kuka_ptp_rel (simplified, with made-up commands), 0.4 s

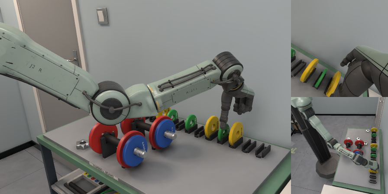R joints -4 44 61 28 -74 -30, 809 165 132, -3 16 -99, 81 59 6, 69, tips 19 -4 149, 20 116 151, 8 52 90, -13 49 80. Torso joints 668. Base. Camera 387 -696 554, 13 93 -33, 98 -17 -8

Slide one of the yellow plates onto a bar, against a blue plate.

PTP_REL {A1 0.00, A2 1.76, A3 -3.16, A4 0.12, A5 1.43, A6 -0.71}
GRIP(70.6)
